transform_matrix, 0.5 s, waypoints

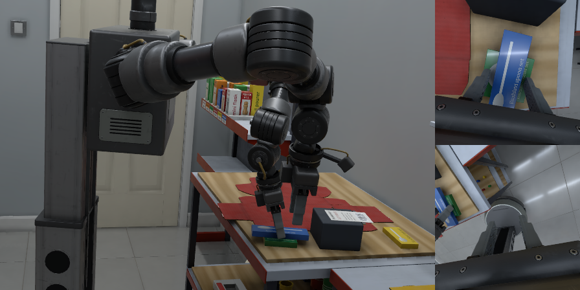R 428 -276 193, 0 17 -99, 0 -99 -17, 40. L 441 3 47, 29 0 -96, -1 -100 0, 59. Base. Camera 216 -1409 599, 3 97 -23, 100 -1 8
right matrix: 1.000 0.001 0.000 0.428 0.001 -0.985 0.170 -0.276 0.000 -0.170 -0.985 0.193; gripper: 0.040
left matrix: 0.956 -0.008 0.293 0.441 -0.008 -1.000 -0.002 0.003 0.293 0.000 -0.956 0.047; gripper: 0.059
base: 0.000 0.000 0.000

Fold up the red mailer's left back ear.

left matrix: 0.956 -0.009 0.293 0.441 -0.008 -1.000 -0.002 0.003 0.293 -0.001 -0.956 0.138
